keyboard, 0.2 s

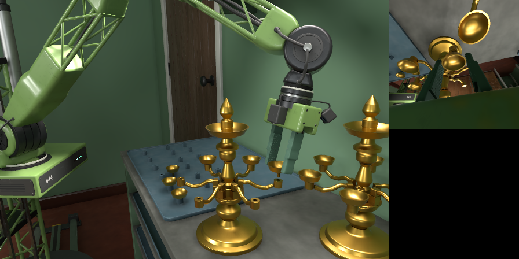R 163 246 588, -24 97 -10, 37 0 -93, 46. Base. Camera 1170, -1 25 97, 100 5 0

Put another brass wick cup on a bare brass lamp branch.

> f2 x14
